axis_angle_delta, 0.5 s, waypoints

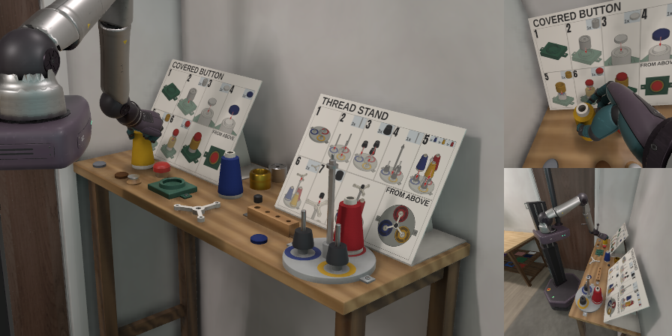R 224 623 100, -25 66 -71, 94 34 0, 27, tips 15 16 124, 15 73 126, 7 43 65, -10 41 57, -22 41 52. Base. Camera 359 -1384 674, 8 94 -32, 100 -9 0

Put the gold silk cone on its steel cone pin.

position: 1.1 -1.5 10.3; gripper: 1.2; thumb: 0.1 0.9 -0.1; index: 0.1 -0.9 -0.2; middle: 0.0 0.1 -0.2; ring: 0.0 0.2 -0.1; little: 0.0 0.0 0.0
base: 0.0 0.0 0.0
